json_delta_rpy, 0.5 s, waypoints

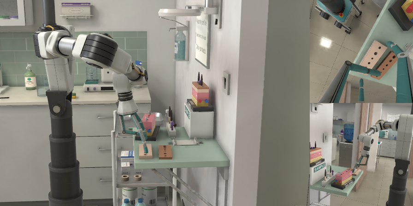R 352 -168 34, 15 1 -99, 98 8 15, 151, tips 0 53 154, 83 48 200, -83 49 199. Base. Camera 519 -1808 611, -5 97 -23, 100 5 0

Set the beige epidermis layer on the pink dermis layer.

{"arm": {"position": {"x": 0.0, "y": 0.0, "z": -26.0}, "rotation": {"roll": 0.0, "pitch": -0.1, "yaw": 0.0}, "thumb": {"thumb_x": 0.0, "thumb_y": -0.4, "thumb_z": 0.2}, "index": {"index_x": -0.1, "index_y": 0.0, "index_z": 0.1}, "middle": {"middle_x": 0.0, "middle_y": -0.1, "middle_z": 0.1}}, "base": {"forward": 0.1, "left": -0.3, "turn_left": 0.0}}
